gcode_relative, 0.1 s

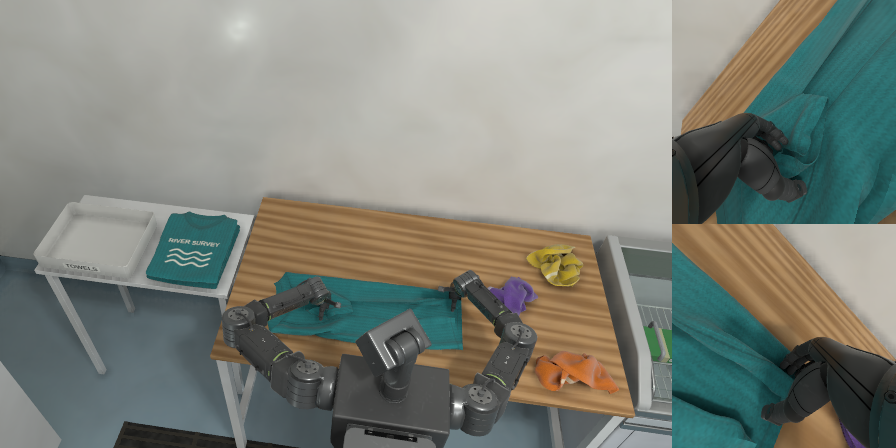R 651 -236 28, -20 0 -98, 98 0 -20, 51, tips 12 7 105, 18 71 105, 3 71 105, -10 71 102, -23 74 91. L 535 215 34, -20 3 -98, -97 13 20, 51, tips 13 -7 104, 18 -71 106, 4 -71 105, -11 -71 102, -23 -73 92. Base. Camera -587 68 1651, 69 7 -72, 14 -99 3

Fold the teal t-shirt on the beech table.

T1 G91 G1 X-4.9 Y0.3 Z0.2 A0.0 B0.0 C0.0 S51.5
T2 G91 G1 X-6.3 Y0.3 Z0.3
